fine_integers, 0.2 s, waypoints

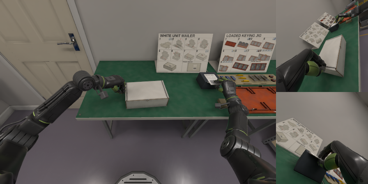R 655 -527 80, 89 1 -46, 46 0 89, 5, tips 15 36 124, 21 55 126, 4 56 125, -13 52 121, -27 56 109. L 522 85 137, 18 -21 -96, -64 72 -27, 0, tips 14 -42 124, 22 -52 126, 4 -51 125, -12 -51 121, -27 -53 109. Base. Head 0 47. Camera 103 -1 584, 68 0 -73, 0 -100 0
65471,-52740,7964,15521,15595,9552,464,1540,3609,12432,2082,5511,12552,387,5635,12530,-1278,5247,12138,-2738,5566,10931,52216,8546,13668,-10730,28264,-3945,0,1444,-4241,12400,2154,-5187,12601,416,-5147,12468,-1237,-5087,12103,-2734,-5311,10935,0,0,0,-9,8188

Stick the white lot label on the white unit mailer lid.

65478,-52731,7969,15521,15595,9555,0,1540,4009,12432,2082,5011,12552,387,5135,12530,-1275,5085,12112,-2738,5266,10931,52224,8545,13666,-10726,28261,-3945,0,1450,-4658,12237,2097,-4922,12514,420,-5101,12445,-1241,-5103,12111,-2777,-5322,10879,-21,0,-1,-12,8188
